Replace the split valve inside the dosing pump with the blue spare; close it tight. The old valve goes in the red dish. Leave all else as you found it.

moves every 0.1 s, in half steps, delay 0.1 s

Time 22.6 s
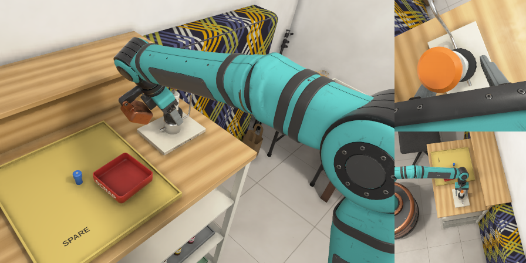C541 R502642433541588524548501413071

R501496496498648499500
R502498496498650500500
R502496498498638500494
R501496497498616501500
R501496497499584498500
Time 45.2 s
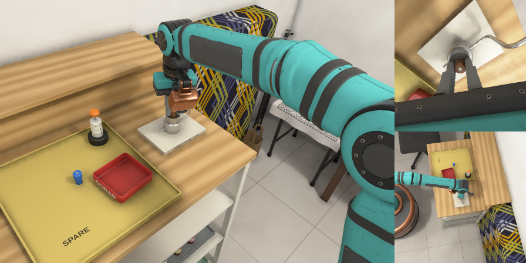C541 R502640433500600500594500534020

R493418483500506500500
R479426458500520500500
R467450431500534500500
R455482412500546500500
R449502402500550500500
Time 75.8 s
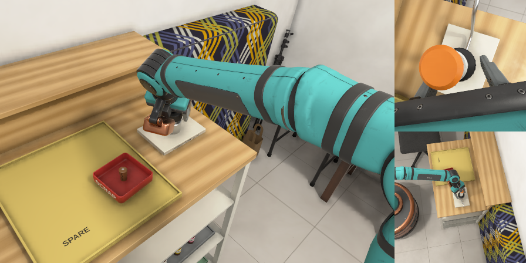C541 R502642433510587547598499482071

R500498498502412502500
R500494498502424502500
R502496499502450500500
R501496498502478501460
R497496497500512500460
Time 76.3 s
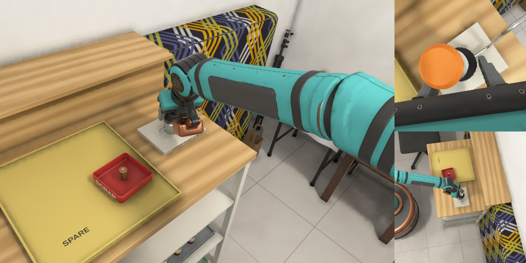C541 R502642433481587545591500540065

R493498497500540500490
R493498497500566500490
R492498499500582500490
R492498500500594500500
R492498501500606502500
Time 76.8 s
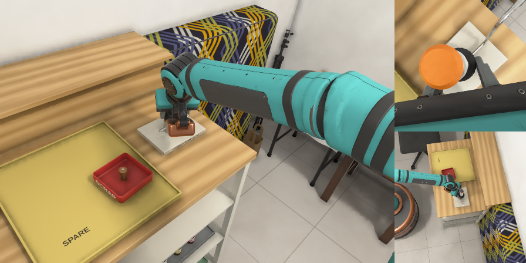C541 R502642433494587548599499514054

R494498504500616502500
R495498505502622502500
R496498506503624501500
R497498506503624501500
R501498507504624502500
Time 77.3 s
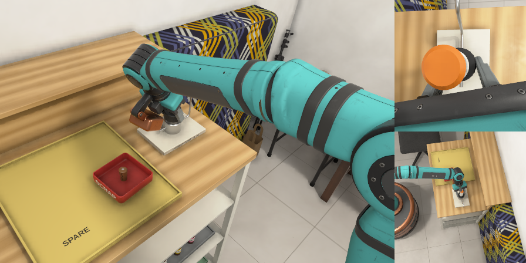C541 R502642433531588537579498438054

R502498507504624501500
R503498507504626500500
R504498506504626500500
R505498505504626499500
R506498502504624498500
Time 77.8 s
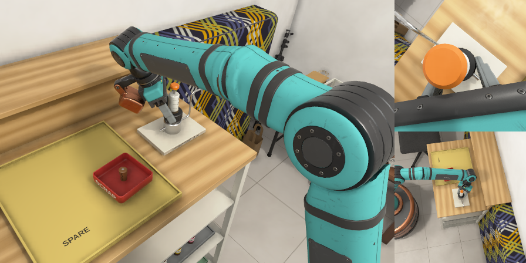C541 R502642433548588499501498400054

R506498501504616497500
R503498497502596495500
R502498496502570496500
R502498496502540496500
R502498496502508496518
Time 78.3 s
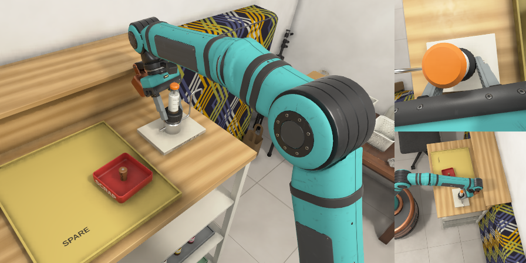C541 R502642433534588466432498427054

R501498496501474496500
R503498494503438497500
R501498496503404497500
R503496497502378499500
R502496499502362499500
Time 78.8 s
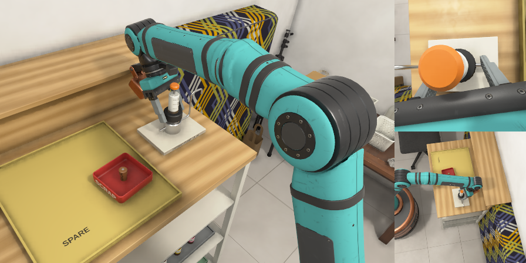C541 R502643432541587474448499415072

R502494499502356499500
R502496500502354500500
R500496498500356500500
R500496498500356500500
R498496499500358500500
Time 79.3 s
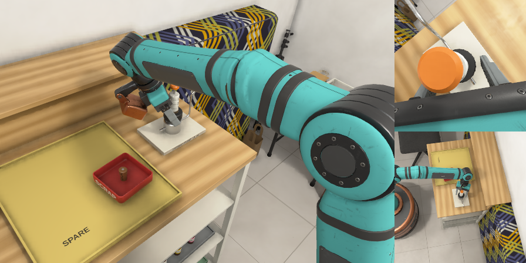C541 R503643433544587520543499410072

R500496497502360501500
R500496497501368501500
R501496497501380502500
R500496500501392502500
R500496500500402502494
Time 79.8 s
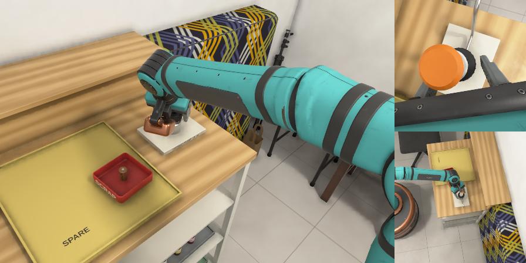C541 R502642432509588547599499483072

R500496500502412502500
R500496498502428502500
R500496498501452502500
R501496498
hold
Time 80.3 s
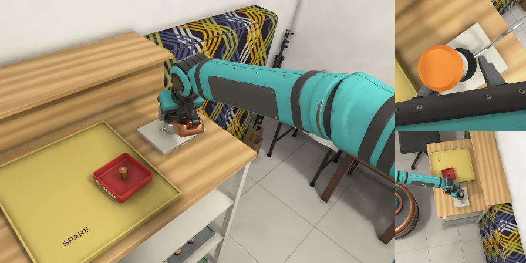C541 R502642433480587545591500541066

hold
hold
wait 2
R497498496500520500460
R494498495500542500460
R493498497501566498460
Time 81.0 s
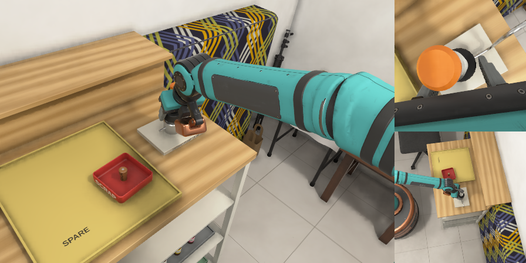C541 R502642433480587545592500540056

R493498497500580500490
R492498500500592500490
R494498501500604500490
R494498504500616500500
R495498505502622502500
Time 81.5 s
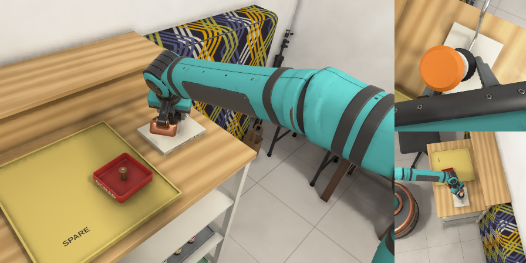C541 R502642433511588547598499479054

R495498506502624501500
R497498506503624501500
R498498507504624502500
R500498508504624501500
R502498508504624500500
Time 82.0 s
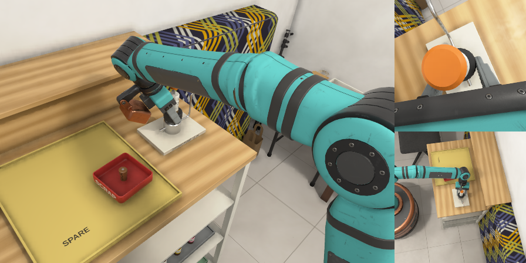C541 R502642432544588520545498411054

R504498506504624500500
R505498505504624499500
R506498504504624498500
R504498501504616497500
R502498499503598497500
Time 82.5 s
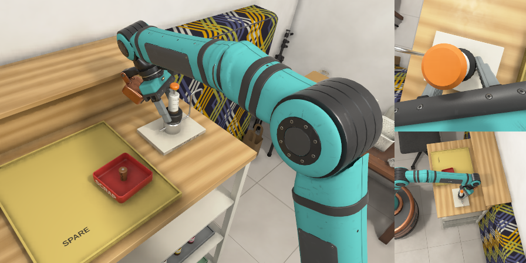C541 R502642432544587478459498409054

R501498497503572496500
R500498497502542496500
R502498496503510497518
R503498497503476497500
R503498497503442497500
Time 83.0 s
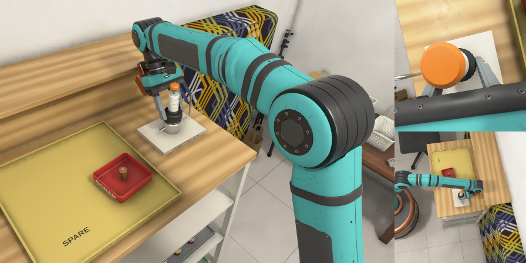C541 R502643432533587464428499431066

R500498497501406499500
R500498497500378500500
R501496497500362500500
R502494499502356499500
R502496500502356500500
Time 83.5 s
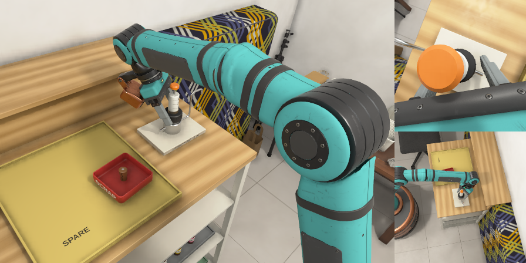C541 R502643432549587495491499400072

R500496500502356500500
R500496498500356500500
R499496497502356501500
R501496498502360501500
R501496499501366501500
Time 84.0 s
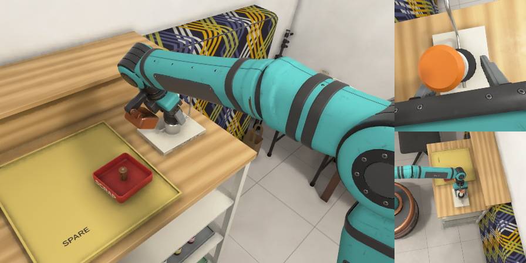C541 R502643433530587539580499440072

R502496499501380502500
R499496498501392502500
R500496498500402502494
R500496498500412502500
R500496498502424502500
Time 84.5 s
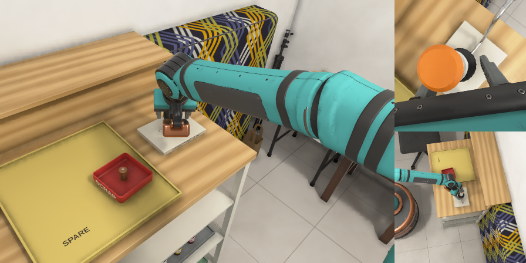C541 R502643433492587548599499517066

R500496500501450502500
R499496497502478501460
R497496497500512500460
R494498495500542500460
R493498497500566500490
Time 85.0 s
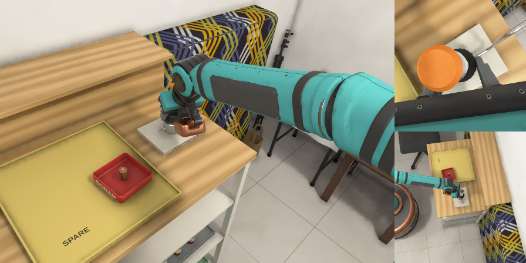C541 R502643433481587545592500539054

R493498497500582500490
R492498498500594500490
R494498501500606500500
R494498502500616502500
R495498505500622502500
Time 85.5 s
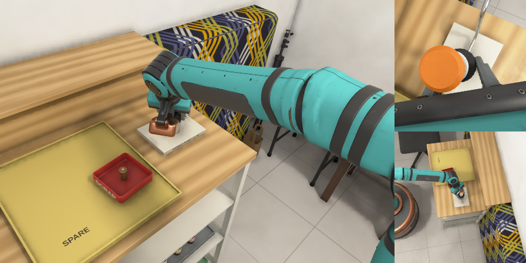C541 R502643433512587547597499478054

R496498506503624501500
R497498506503624501500
R498498507504626502500
R499498507504626501500
R502498508504626500500
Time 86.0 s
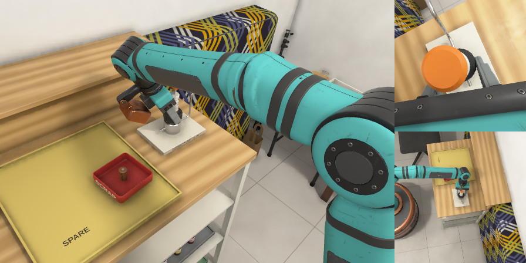C541 R502643432544588519544498410054

R503498508505624498500
R505500505504624499500
R504500504504624498500
R504498501504616497500
R502498499503598497500
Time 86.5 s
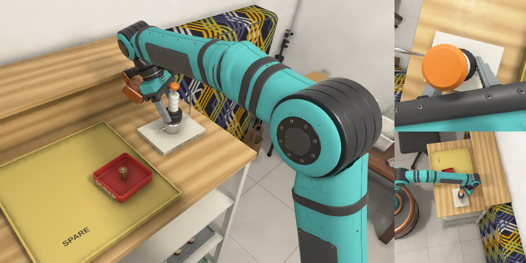C541 R502643432543587478458498409054

R501498497502570496500
R500498497504540495500
R500498497503508497517
R501498499503474497500
R503498497503438497500
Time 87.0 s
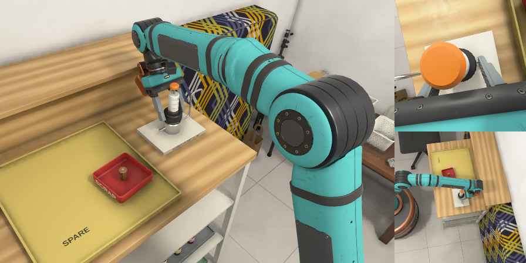C541 R502643432533587464428498431071

R501498496501402499500
R500498497502378499500
R501496497502362499500
R502494499502358499500
R502494500502356500500
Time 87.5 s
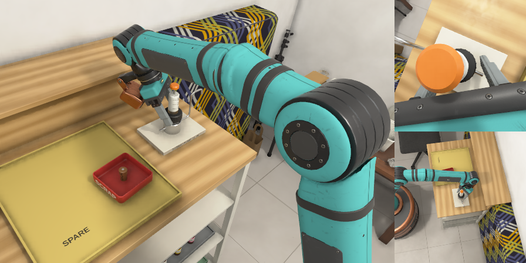C541 R502643432549587496493499400071

R500496500500356500500
R500496500500354500500
R499496497502356501500
R500496497502360501500
R500496497501368502500
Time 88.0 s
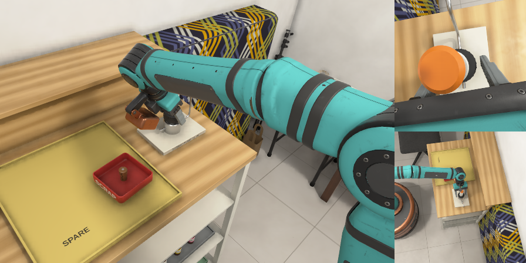C541 R502643433529587539581499442071

R501496497501380502500
R499496498501392502500
R502496500500404502494
R500496500500412502500
R500496498502428502500
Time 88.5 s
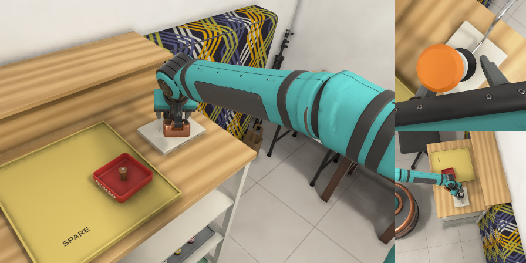C541 R502643433492587548598499518065

R500496498501452502500
hold
hold
hold
hold
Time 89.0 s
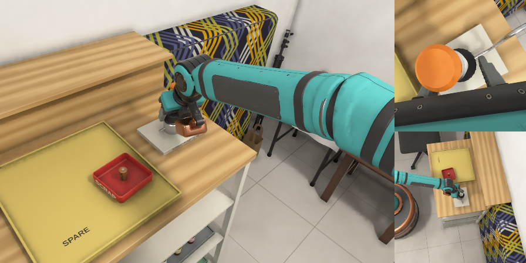C541 R502643433478587544590500544065

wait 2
R497498496500520500460
R495498497500542500460
R493498497501566498460
R492498499500580500490
R492498500500592500490
R493498503500604500490
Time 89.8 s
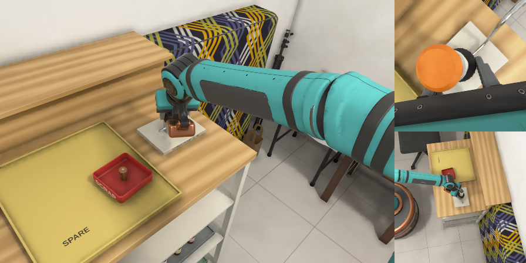C541 R502643433493587548599500515055

R494498504500614500500
R495498505502622502500
R496498507502624501500
R497498508503624501500
R499498508504624502500
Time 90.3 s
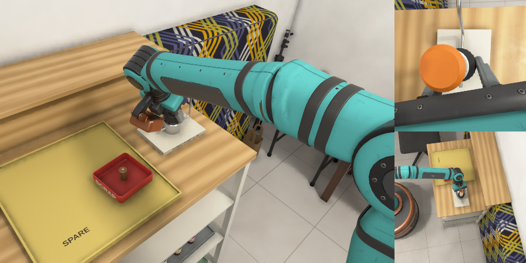C541 R502643432531587537579498439055

R500498508504624501500
R502498508504624500500
R503500508504624500500
R505500505504624499500
R506500504504624498500
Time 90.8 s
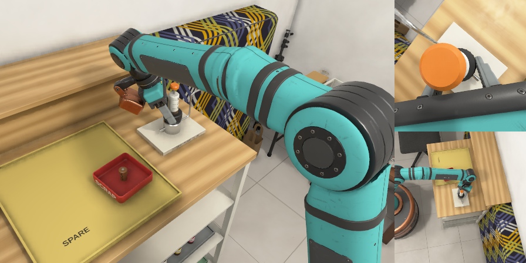C541 R502643432549587500502498400055

R504500501504616497500
R504500499501598497500
R501498497502572499500
R502498499502542499500
R501498499501510499517
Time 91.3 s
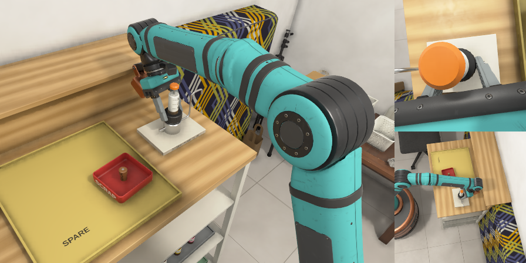C541 R502643432535587466432499427054

R503498497501476499500
R501498496501442499500
R501498496503406500500
R500498497503378500500
R502496499502362499500
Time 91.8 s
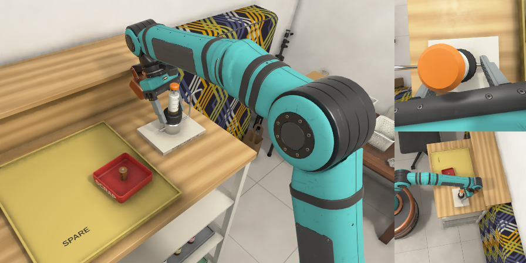C541 R502643432541587473446499416071

R502494499502356499500
R502496500500356500500
R500496500500356500500
R500496500500356500500
R499496497502356501500
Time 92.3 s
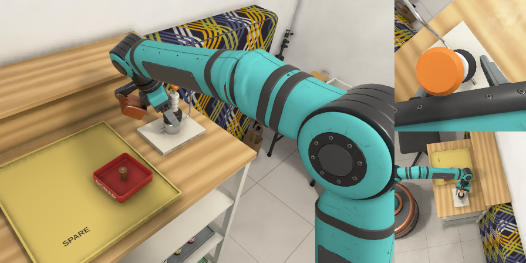C541 R503643433545587519541499409071

R500496497502360501500
R500496497501366501500
R499496498501380502500
R499496498501392502500
R500496498500402502494
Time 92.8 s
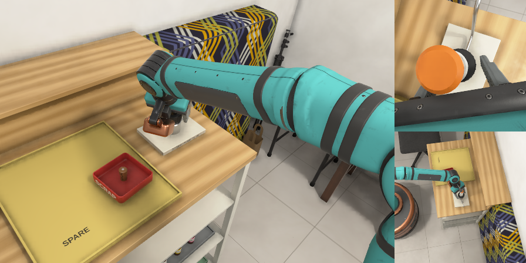C541 R502643433510588547598499482071

R502498498502412502500
R502496498502424502500
R502496500501450502500
R498496499502478501460
R495496496500512500460
